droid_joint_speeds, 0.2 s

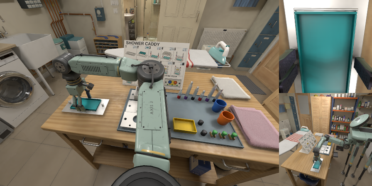R joints 3 105 -89 92 105 -90 -3, 612 378 31, 0 0 -100, 100 4 0, 90. Torso joints 606. Base. Head 8 42. Camera 238 12 492, 73 10 -68, 14 -99 0

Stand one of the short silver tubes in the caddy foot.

[0.00, 0.01, 0.01, -0.01, 0.01, -0.02, 0.00, 0.25, 0.000, 0.000, 0.000, 0.00, 0.00, 0.00]
